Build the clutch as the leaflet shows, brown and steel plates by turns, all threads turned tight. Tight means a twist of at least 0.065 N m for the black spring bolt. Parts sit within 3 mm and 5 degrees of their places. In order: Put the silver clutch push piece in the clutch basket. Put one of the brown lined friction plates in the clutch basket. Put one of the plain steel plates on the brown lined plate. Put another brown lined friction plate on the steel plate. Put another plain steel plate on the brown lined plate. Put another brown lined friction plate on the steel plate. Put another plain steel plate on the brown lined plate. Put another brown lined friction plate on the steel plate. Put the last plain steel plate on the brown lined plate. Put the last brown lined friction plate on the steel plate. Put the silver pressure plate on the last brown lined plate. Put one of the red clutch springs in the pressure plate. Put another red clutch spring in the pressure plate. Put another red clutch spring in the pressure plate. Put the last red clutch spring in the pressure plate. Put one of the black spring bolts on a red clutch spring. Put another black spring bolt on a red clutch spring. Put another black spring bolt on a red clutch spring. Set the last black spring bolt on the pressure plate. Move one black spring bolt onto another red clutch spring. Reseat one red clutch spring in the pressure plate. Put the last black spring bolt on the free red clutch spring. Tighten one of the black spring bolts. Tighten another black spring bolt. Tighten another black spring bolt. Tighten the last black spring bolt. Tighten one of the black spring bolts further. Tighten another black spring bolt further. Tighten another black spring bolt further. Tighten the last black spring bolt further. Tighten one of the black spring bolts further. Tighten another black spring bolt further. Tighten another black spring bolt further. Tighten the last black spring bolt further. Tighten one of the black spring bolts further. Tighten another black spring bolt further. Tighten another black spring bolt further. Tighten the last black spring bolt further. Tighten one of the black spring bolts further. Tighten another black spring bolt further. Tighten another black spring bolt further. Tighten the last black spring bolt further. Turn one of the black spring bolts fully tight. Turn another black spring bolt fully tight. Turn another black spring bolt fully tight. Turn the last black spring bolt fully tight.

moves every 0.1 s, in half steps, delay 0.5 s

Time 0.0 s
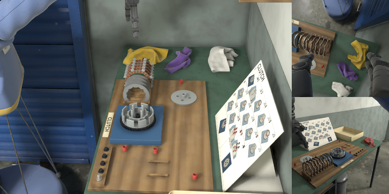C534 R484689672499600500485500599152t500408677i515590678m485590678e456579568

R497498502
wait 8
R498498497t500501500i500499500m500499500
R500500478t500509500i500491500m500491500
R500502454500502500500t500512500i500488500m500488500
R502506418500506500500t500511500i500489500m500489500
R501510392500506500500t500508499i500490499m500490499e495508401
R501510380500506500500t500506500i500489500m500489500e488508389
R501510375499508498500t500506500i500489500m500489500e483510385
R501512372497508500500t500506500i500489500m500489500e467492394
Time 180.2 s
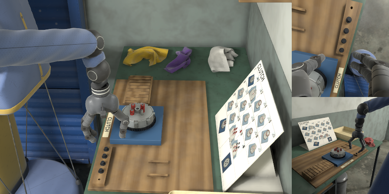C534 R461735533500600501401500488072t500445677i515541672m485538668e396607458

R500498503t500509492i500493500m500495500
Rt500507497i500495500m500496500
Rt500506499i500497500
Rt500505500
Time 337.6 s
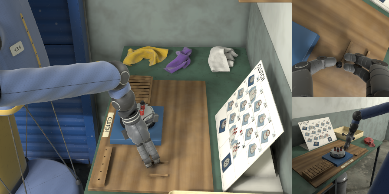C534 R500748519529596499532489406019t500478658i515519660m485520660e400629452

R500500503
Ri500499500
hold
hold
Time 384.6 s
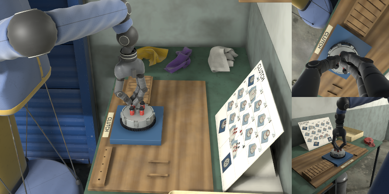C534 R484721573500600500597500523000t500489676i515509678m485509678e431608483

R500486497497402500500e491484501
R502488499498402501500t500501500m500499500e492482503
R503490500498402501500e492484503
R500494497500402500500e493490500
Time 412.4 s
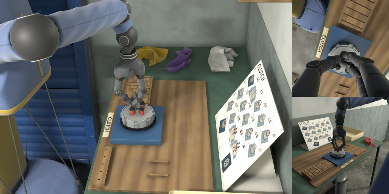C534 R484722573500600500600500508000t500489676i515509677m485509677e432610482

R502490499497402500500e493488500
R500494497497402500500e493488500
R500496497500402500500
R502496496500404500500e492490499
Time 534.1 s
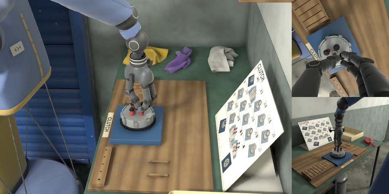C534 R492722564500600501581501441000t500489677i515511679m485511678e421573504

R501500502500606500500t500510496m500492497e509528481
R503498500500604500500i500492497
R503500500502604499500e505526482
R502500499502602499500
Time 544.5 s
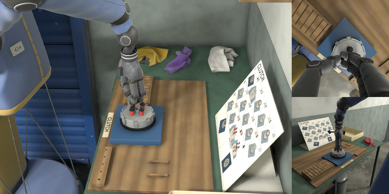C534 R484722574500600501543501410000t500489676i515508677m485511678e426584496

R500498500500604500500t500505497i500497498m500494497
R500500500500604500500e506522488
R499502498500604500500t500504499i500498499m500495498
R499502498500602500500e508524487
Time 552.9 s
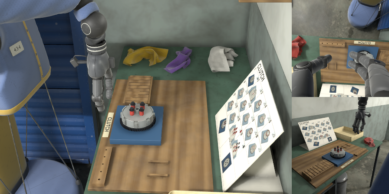C534 R463690527500600500508500600050t500463677i515536678m485535678e377586463

hold
hold
hold
hold
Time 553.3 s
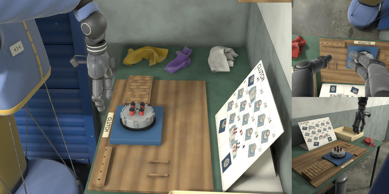C534 R463690527500600500508500600050t500463677i515536678m485535678e377586463

done
